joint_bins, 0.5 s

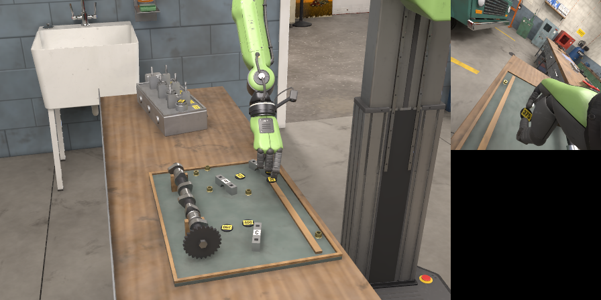R joints -53 85 95 -6 86, 336 -502 965, -1 0 -100, 100 -4 -1, 13, tips 17 27 107, 17 65 108, 7 45 62, -10 42 56. Torso joints 890. Base. Camera 1437 -723 1562, -90 9 -43, 11 99 -1

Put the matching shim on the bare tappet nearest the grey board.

128 128 128 128 128 0 128 128 128 128 128 128 128 128 128 128 128 128 136 128 128 128
